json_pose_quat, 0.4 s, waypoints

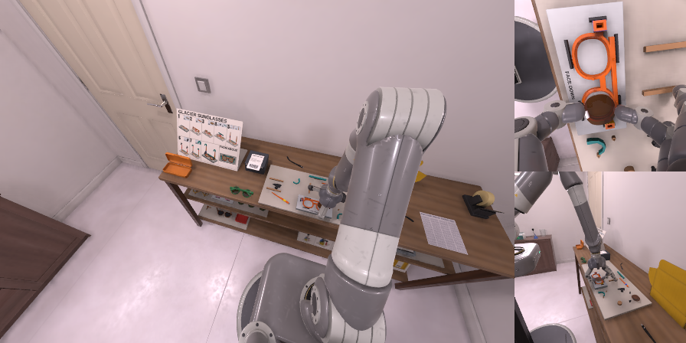R 498 -19 45, 9 -1 -100, 98 -16 9, 39, tips 0 -32 158, 30 108 169, 0 30 160, -30 108 169. Base. Camera 11 179 870, 58 18 -80, 30 -96 0
{"arm": {"position": [0.498, -0.019, 0.045], "rotation": [0.034, 0.761, 0.647, 0.030], "gripper": 0.039, "thumb": [0.000, -0.032, 0.158], "index": [0.030, 0.108, 0.169], "middle": [0.000, 0.030, 0.160], "ring": [-0.030, 0.108, 0.169]}, "base": [0.000, 0.000, 0.000]}

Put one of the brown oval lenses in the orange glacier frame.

{"arm": {"position": [0.497, -0.019, 0.053], "gripper": 0.046, "thumb": [0.000, -0.036, 0.158], "index": [0.030, 0.111, 0.167], "middle": [0.000, 0.033, 0.160], "ring": [-0.030, 0.111, 0.167]}}
